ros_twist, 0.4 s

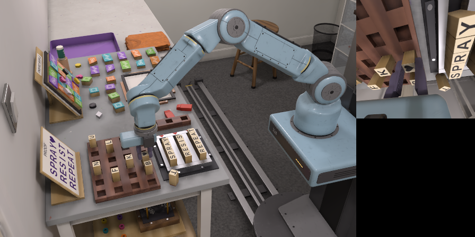R 674 55 32, 0 0 -100, -100 -2 0, 20. Base. Camera 779 939 794, -18 -79 -58, -97 25 -3

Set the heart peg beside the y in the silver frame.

twist: {linear: {x: 0.000, y: 0.000, z: 0.023}, angular: {x: 0.00, y: 0.00, z: 0.00}}
gripper: {position: 0.000}
cmd_vel: {linear: {x: 0.000, y: 0.000}, angular: {z: 0.000}}
